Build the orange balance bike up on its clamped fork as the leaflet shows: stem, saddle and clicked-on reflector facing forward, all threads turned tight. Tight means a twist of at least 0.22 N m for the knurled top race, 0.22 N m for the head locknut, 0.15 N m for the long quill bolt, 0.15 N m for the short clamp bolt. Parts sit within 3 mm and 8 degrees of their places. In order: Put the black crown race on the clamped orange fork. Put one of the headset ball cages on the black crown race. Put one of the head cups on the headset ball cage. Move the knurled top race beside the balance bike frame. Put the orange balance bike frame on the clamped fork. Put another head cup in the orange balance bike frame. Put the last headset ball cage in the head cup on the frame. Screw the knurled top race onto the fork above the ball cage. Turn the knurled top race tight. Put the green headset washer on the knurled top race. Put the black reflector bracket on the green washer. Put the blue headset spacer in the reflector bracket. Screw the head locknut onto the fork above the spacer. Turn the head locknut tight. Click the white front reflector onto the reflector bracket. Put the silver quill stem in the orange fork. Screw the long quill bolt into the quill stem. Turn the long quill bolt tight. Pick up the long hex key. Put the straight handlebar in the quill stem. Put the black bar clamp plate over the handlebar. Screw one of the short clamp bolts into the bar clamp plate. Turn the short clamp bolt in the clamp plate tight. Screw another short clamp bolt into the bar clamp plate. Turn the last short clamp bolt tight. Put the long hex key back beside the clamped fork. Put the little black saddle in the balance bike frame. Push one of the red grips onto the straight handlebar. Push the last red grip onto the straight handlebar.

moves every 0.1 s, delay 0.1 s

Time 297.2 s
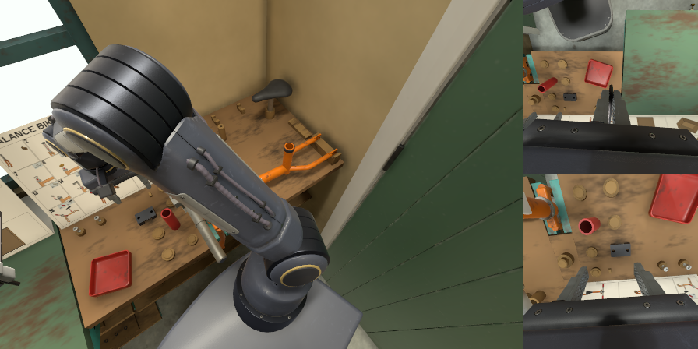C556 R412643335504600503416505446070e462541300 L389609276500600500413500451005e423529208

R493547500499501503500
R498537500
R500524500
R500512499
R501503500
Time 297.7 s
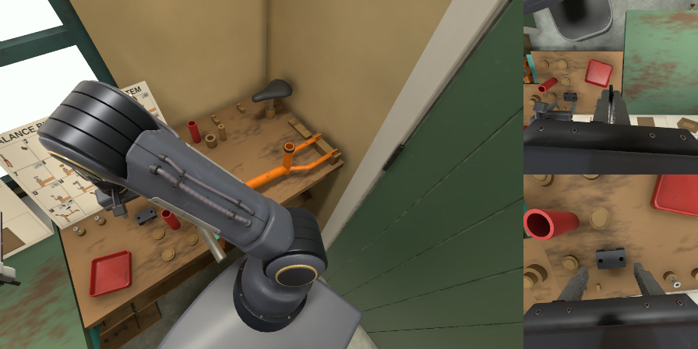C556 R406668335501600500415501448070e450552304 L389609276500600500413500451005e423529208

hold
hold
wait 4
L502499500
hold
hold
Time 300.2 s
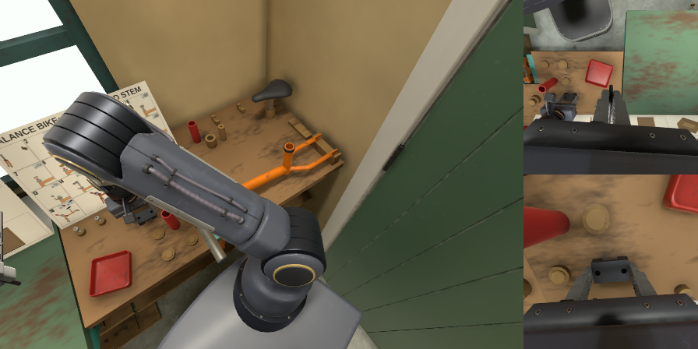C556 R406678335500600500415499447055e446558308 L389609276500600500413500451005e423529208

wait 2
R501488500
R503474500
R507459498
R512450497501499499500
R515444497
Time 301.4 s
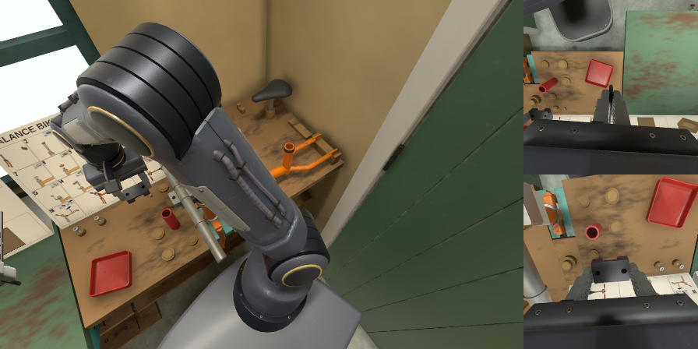C556 R417635333499600500416499446055e472535300 L389609276500600500413500451005e423529208

R545455491500498499500
R548461491500498499500
R550477490
R549493490500499499500
R535506493
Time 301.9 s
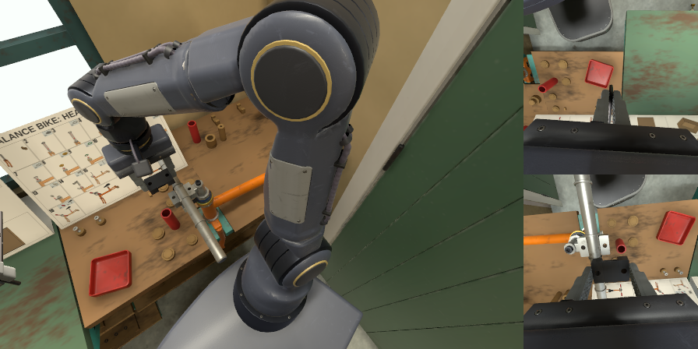C556 R438617329499600500418500443055e505527301 L389608277500600500413500451005e423529209

R519511496
R508508498
hold
hold
hold
hold
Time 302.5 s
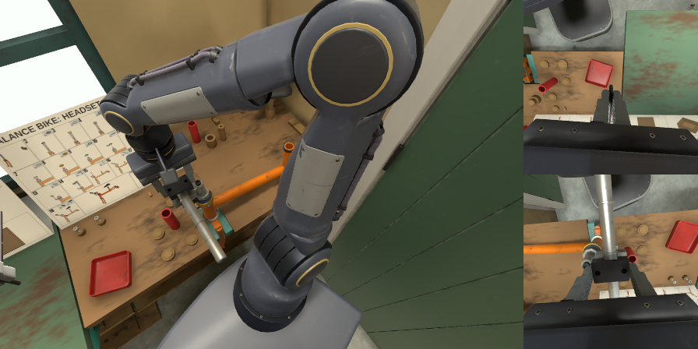C556 R448620327500600500418500443055e516527305 L389608277500600500413500451005e422529208

R500500499
R500502499
R500504499
R500505499
R501505499
R501504500
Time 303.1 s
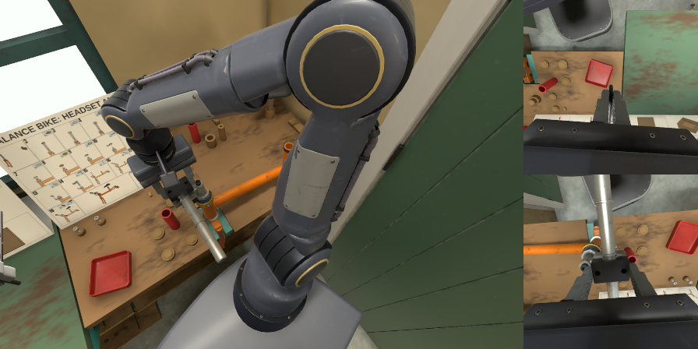C556 R448622327500600500418500443055e514527305 L389608277500600500413500451005e422529208

R501504500
R501505499
R501504499
hold
hold
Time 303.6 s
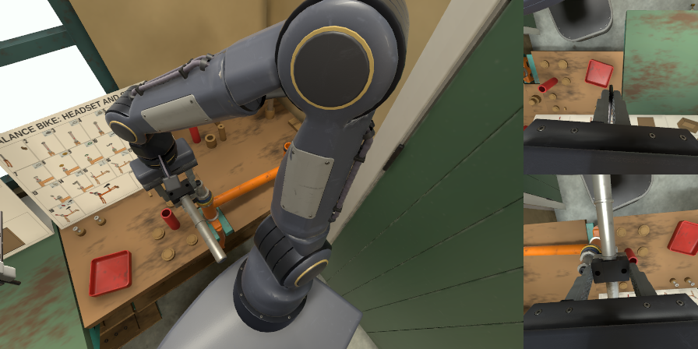C556 R448624327500600500418500443055e512527304 L389608277500600500413500451005e422529209

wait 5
R501499499500500500510
R501499499500500501507
hold
R501500500500500500500
hold
hold
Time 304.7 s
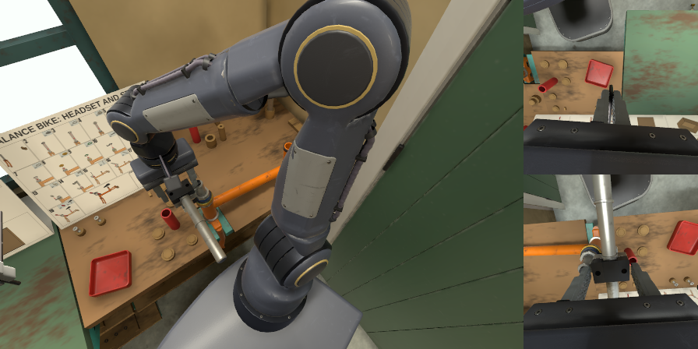C556 R448624327500600500418500443062e513527305 L389608277500600500413500451005e422529208

hold
R501499499
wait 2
R501488499
R499476499500499500465
R491474500500490500500
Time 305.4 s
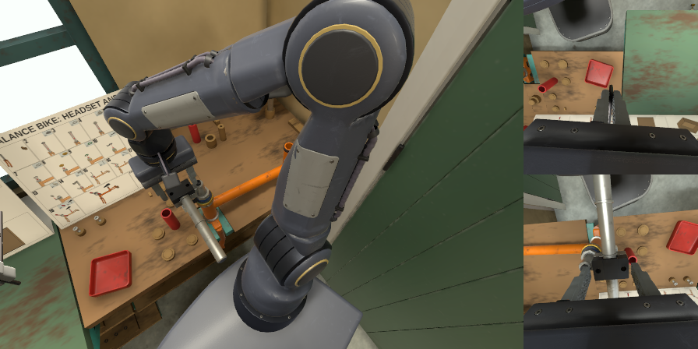C556 R448621327500600500418500443062e514527305 L389608277500600500413500451005e423529208

R481482501500480500500
R473500501500471500500
R468515501500465500500
R467523501500462500500
R468523501500462501500
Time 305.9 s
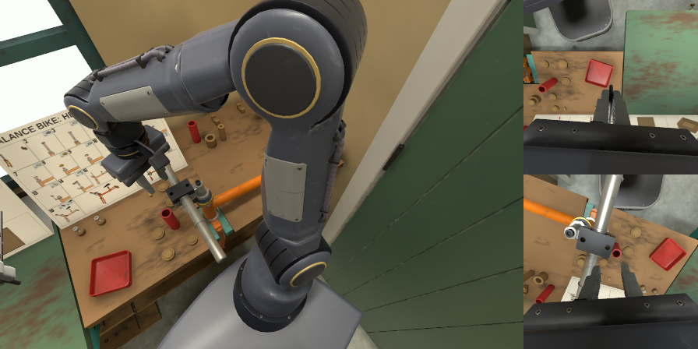C556 R435620328501600500453500412027e503527302 L389608277500600500413500451005e423529209

R467523501500462501500
R467523501500462501500
R467523501500461501500
R467522501500462501500
R465524502500462501500e463518509
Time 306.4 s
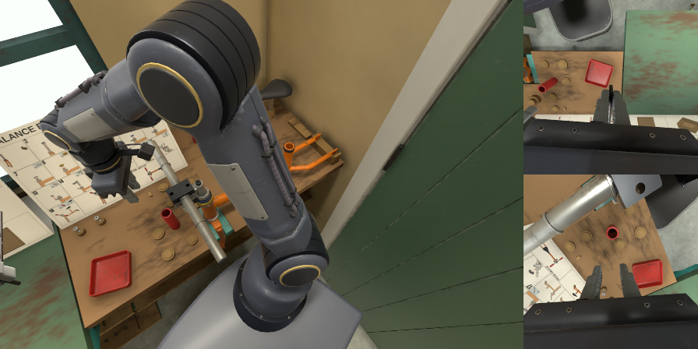C556 R417633329501600500523499403027e482532305 L389608277500600500413500451005e423529208

R461526502500462501500
R456528502501463501500
R453529502501465501500
R451530502500467501500
R450531503500468501500
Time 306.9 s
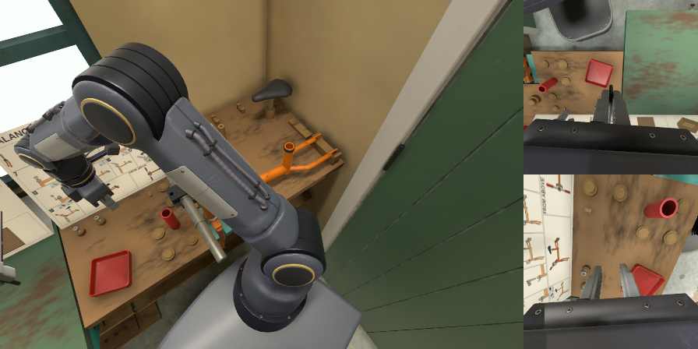C556 R394648330501600500580499439027e460545312 L389608276500600500413500451005e423529208

R452529503500471501500
R457526502500474501500
R471522501500482501500
R486517501501491501500
R495508501501497501500
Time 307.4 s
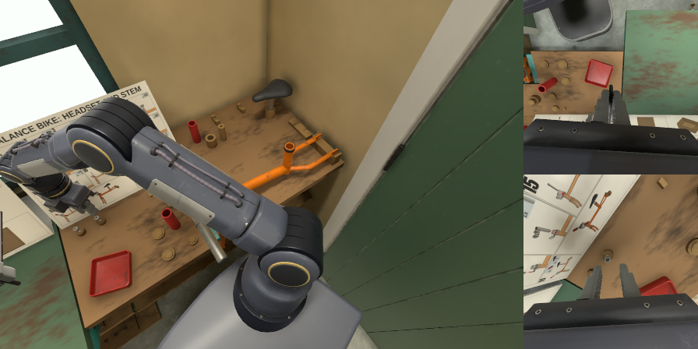C556 R373663331501600499598499480027e442568317 L390608276500600500413500451005e423529208

hold
R501499500500500501500
hold
hold
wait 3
R501498500
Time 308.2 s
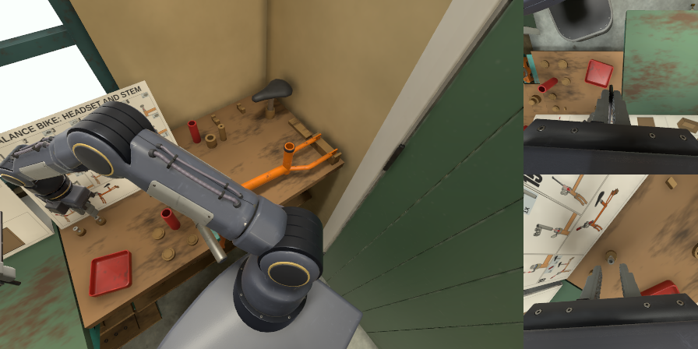C556 R372664331500600500598500481027e441570317 L390608276500600500413500451005e423529208

hold
hold
hold
R501506500
R501513500
R501517500
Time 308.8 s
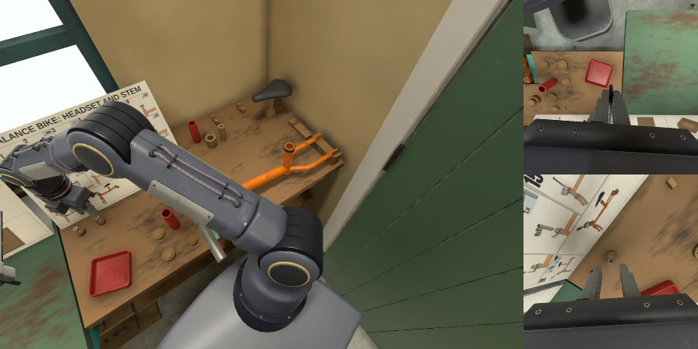C556 R372665331500600500598500481027e441570317 L390608276500600500413500451005e423529208

R501517500
R501514500
R502511500
R501506500
hold
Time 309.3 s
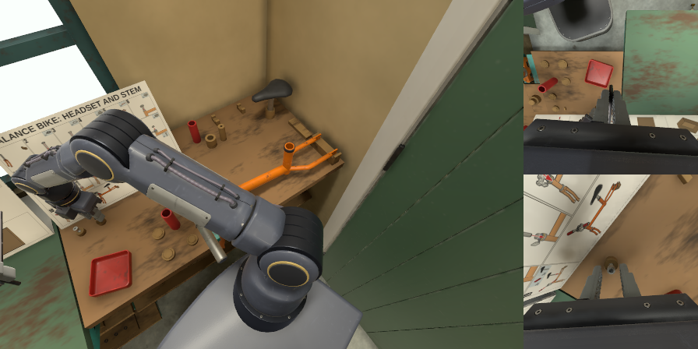C556 R372673331500600500598500481027e439574318 L390608276500600500413500451005e423529208

hold
R501499500500500500473
hold
hold
hold
hold
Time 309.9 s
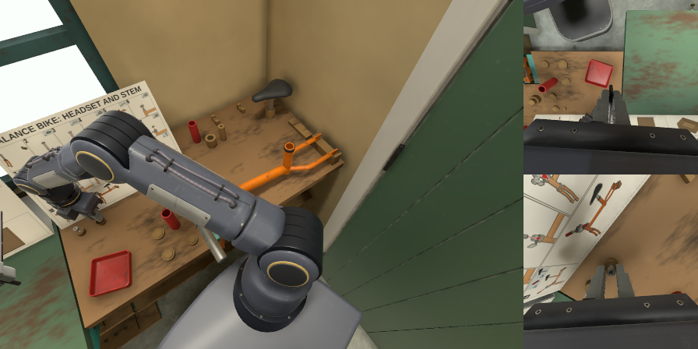C556 R372674331500600500598500481016e438575318 L390608276500600500413500451005e423529208

hold
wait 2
R501488499
R503476499
R514467499500498500500
R526463499500496500500e523463498
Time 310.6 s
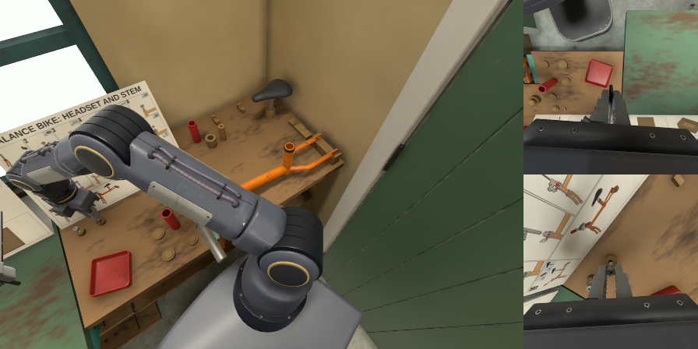C556 R373667331500600500598500482012e440572318 L390608276500600500413500451005e423529208

R536459499500495500500
R543457499500494500500
R546457499500492499500
R547457499500491499500
R546458499500490499500
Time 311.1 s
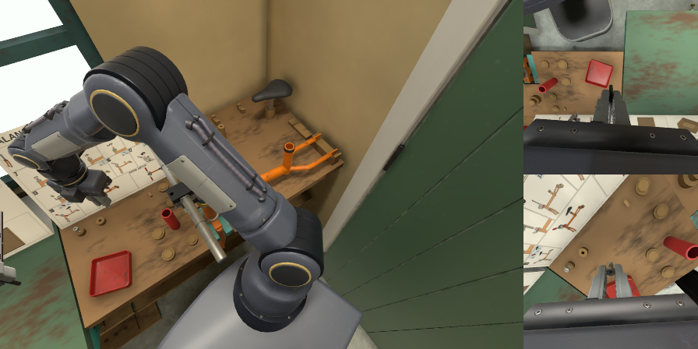C556 R394646331500600500600500493012e458549318 L390609276500600500413500451005e423529208

R545458499500490499500
R546457499500489499500
R546457498500488499500
R546457498500488499500
R546459498500489500500
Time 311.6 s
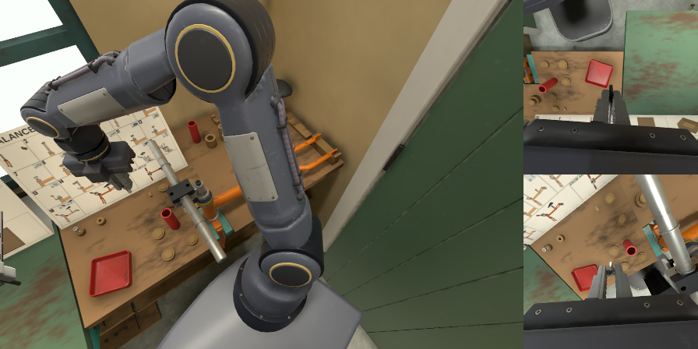C556 R418623330500600500599500513012e486534318 L389608276500600500413500451005e423529208

R551466499500489500500
R555477499500490499500
R556490499499492499500
R552501498499494499500
R537508499500496499500
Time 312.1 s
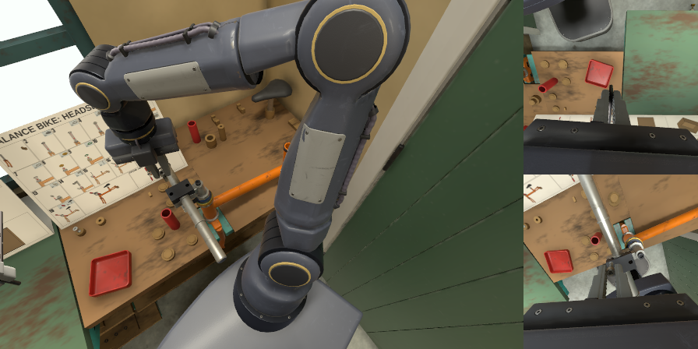C556 R445611329499600500595501530012e516530315 L389608277500600500413500451005e422529208

R519510499
R507507499
hold
hold
hold
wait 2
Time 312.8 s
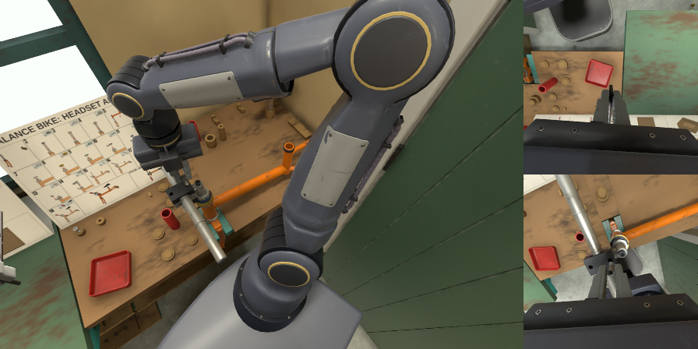C556 R452614329500600500595500533012e525531313 L389608277500600500413500451005e422529208

hold
R500500499
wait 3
R501500500
R500502501
R499503501
R500504501
R500505500
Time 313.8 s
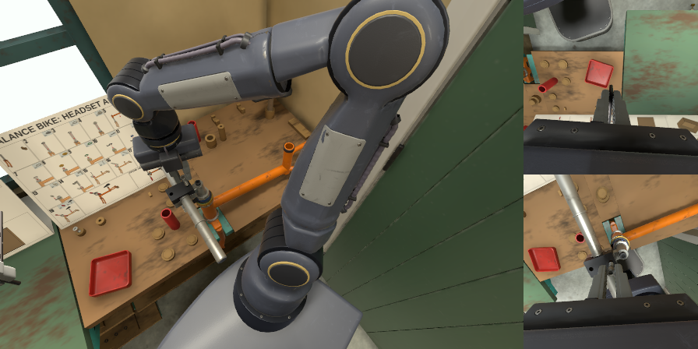C556 R452616330500600500595500533012e524530313 L389608277500600500413500451005e422529208

R501505499
R501505499
R501504499
R501505499
R501505499
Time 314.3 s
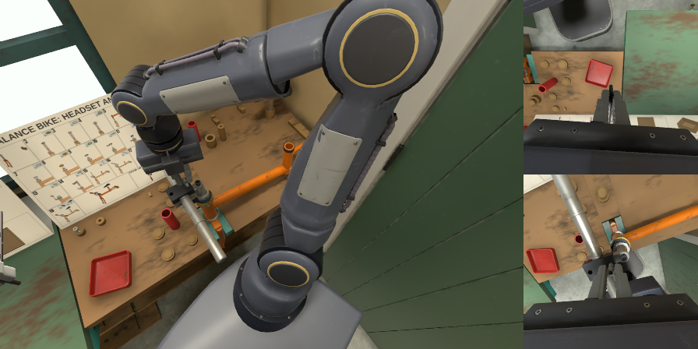C556 R452618330500600500595500533012e523530314 L389608277500600500413500451005e422529208

R500504500
R500504500
R501505499
R501505499
R501503499
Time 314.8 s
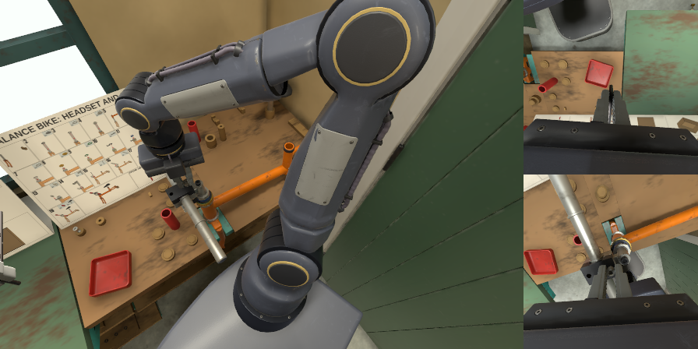C556 R452621330500600500595500533012e522530314 L389608277500600500413500451005e422529208

R501499499
hold
hold
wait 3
R500499499500522500500
R500499499500545500500
